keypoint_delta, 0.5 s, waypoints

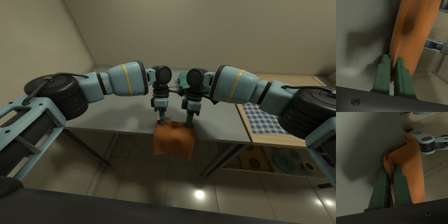R 93 425 296, -11 90 -42, -8 -43 -90, 8. L -24 422 310, 3 90 -44, -8 -43 -90, 7. Base. Head 6 49. Camera 1254, 0 75 66, 100 0 0

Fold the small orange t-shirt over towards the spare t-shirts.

R502500523501502504500498496 L501500523501498495502502504
